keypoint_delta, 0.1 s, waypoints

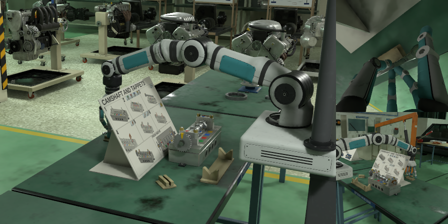R -214 625 1848, 0 100 0, -95 0 33, 9, tips 0 -14 147, 95 -30 144, 8 10 146, -7 9 146, -89 -29 145. Base. Camera 674, 1 29 96, 100 -3 0

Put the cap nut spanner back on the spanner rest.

R499508500496500502504500499t501526481i506498496m492478485r504482489l500500500 B500500500
